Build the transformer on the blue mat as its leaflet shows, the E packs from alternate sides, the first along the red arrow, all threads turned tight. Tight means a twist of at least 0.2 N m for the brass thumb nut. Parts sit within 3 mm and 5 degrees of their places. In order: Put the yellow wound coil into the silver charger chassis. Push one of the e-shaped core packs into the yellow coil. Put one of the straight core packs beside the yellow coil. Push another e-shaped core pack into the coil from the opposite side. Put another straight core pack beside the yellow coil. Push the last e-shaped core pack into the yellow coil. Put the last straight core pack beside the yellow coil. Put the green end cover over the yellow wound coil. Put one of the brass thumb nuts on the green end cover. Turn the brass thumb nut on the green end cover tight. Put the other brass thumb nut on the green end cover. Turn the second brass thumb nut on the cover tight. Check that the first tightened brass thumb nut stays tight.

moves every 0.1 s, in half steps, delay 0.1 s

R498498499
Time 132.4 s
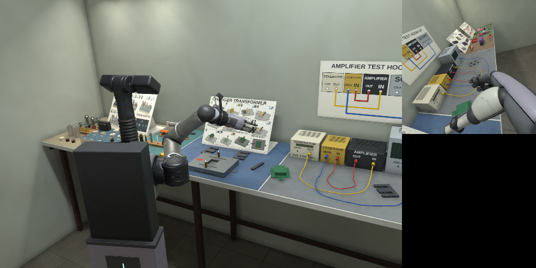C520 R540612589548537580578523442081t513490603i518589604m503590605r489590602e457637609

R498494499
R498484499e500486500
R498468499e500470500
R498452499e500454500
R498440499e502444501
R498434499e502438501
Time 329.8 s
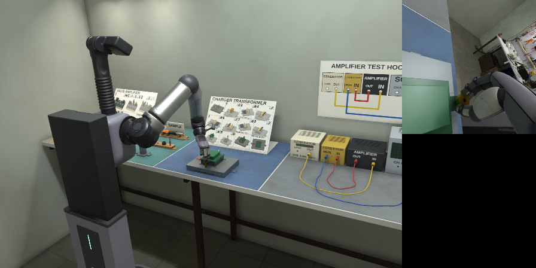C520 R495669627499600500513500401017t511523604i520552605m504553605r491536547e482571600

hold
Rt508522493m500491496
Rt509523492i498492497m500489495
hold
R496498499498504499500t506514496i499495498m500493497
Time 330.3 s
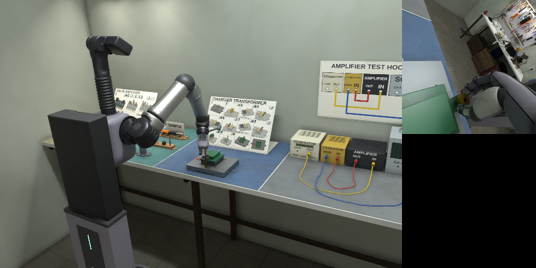C520 R495669627499600500493500400017t510524604i520552605m505554605r491536547e478570604

R496498499500510500500t501502500i500499500m500499500e493500506
R498498499500498500500t500499500i500501500m500501500e477494515
R498498499500454500500t500497500i500503500m500503500
R498498499501404498500t501497500i500504500m500504500
R497498501500370500500t502496500i500506500m500505500r500499501e441454504
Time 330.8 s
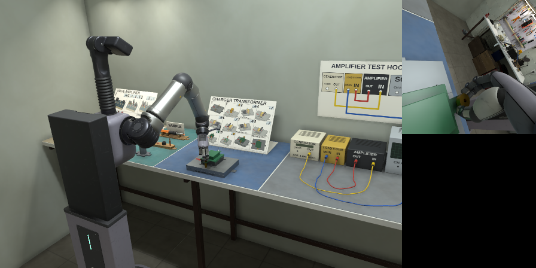C520 R495669627499600500496500400021t509521604i520554605m505556605r491536547e475570606

R496496500500356500500m500503500r500499504
R496496500500352500500t502499500e443448487
R497496501500354500500r500499505
R497498501500360500500r500499505e440456489
R496498500500372500500t501501500
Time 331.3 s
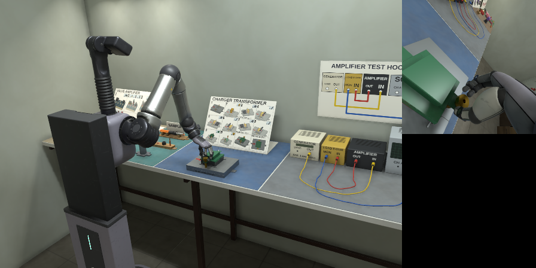C520 R495669627500600500580500439029t511518604i520560605m505560605r491535551e463560606

R492500499499408502500r500500503
R492500497499448502500
hold
Rt500503500i500497500m500497500
Rt500505500i500495500m500495500
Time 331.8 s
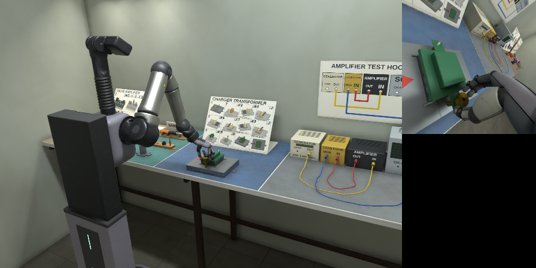C520 R495669627500600500600500496028t512519604i520560605m505560605r491534555e454556605

hold
Rt500499500i500495500m500495500
Rt501504499i499499500m500499499
Rt501513496i499495498m500495497r500500498
Rt502523493i498492497m500492496
Rt503524491i499490496m500491496r500500497
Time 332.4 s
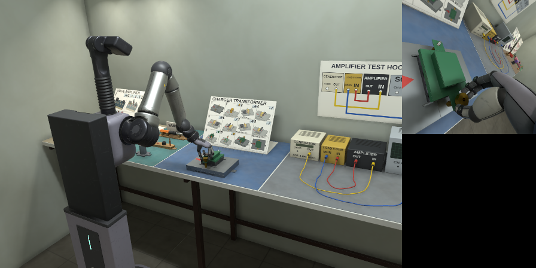C520 R495669627500600500600500496019t512522604i520554605m505554604r491534554e454556605

R499498502500506500500t503524492i499489497m500491497e508500495
R501498503500540500500t504526490i498488496m500489496r500500498e528506493
R503498503501582498500t505530487i497485495m499487495r500500498e546518498
R502498501500620500500t506531486m499487494r500500498
R500498500499638502500t508532486i498487495r500500498e560540510
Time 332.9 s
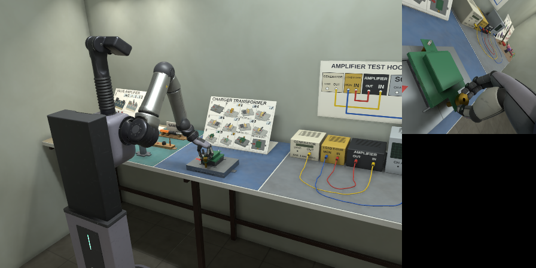C520 R495669627500600501596500471016t508524604i519552605m505553604r491534551e457557605

R498498499499612504500t512530487i499489496r500500498
R497498497497568503500t513528488i499491496m500489495r500501498
R495498496t515526490i498493497r500501498
Rt516524491m500489495
R497498497500504500500t516523492i498494498r500501499
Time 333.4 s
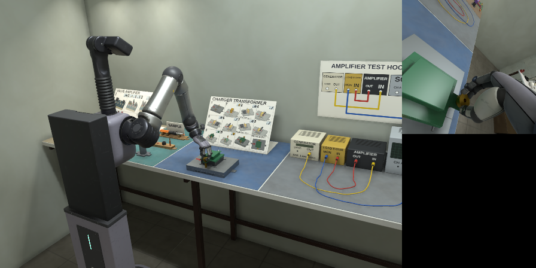C520 R495669628499600500565500424015t505525603i520551604m505554605r491535548e465562607

R497498497t515523492r500501499
R497498497500506500500t509514496i499495498m499493497
R500498500500512500500t500503499i500498499m500499500r500499500
R502500501500498500500t497499500i500499500m500503501
R504498501500454500500t497498500i500501500m500504501r500499501e486484493
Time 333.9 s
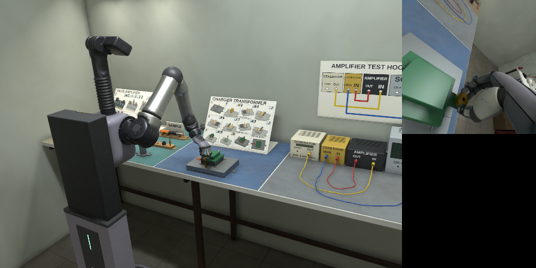C520 R495669627499600500562500421017t507523604i521553604m505553604r491535547e465562607

R501498503503404499500t499497500i500503500m500505500
R499498502503370499500t502496500i500505500m500505500r500500502e445460488
R494498500500372500500t505497500m500503500r500499504
R491500497499412502500t507498500r500499505
R492500497t506500500i499502500r500499505
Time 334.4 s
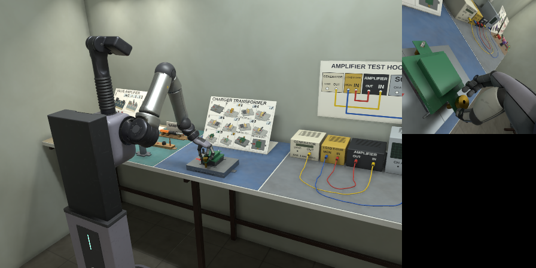C520 R495668628500600501597500476028t508518604i521558605m505560605r492534550e458557605

R496500499499484502500t503501500r500500504
Rt501505501i499497501m500496501
Ri500497501
Rt500504500i500496500m500495500
Rt500506500i500495500m500495500
